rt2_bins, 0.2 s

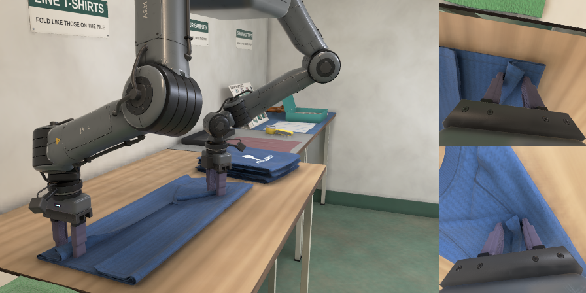R 152 -228 23, 0 0 -100, -88 47 0, 40. L 271 261 19, 0 0 -100, 100 1 0, 40. Base. Camera -364 853 423, 41 -89 -21, -91 -42 0

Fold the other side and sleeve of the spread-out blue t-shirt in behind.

0 123 131 128 129 131 128 147 121 128 128 128 128 128 147 128 128 128
